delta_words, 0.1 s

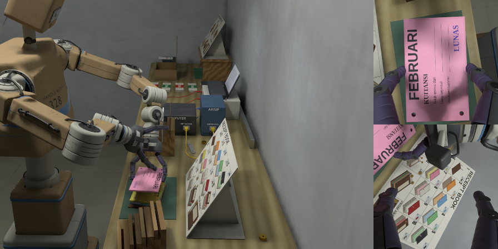R -81 626 1331, 70 50 50, 25 -84 49, 126, tips 0 -74 146, 0 74 147. L -126 774 1382, -4 91 -42, -99 0 10, 99, tips 0 59 146, 0 -57 147. Base. Camera 859, 1 37 93, 100 -2 0

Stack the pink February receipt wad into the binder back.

R right 0 tipaway 0t500499500i500500500 L down 3 away 8 cw 1 tipleft 1 close 15t500486501i500520501 B500500500
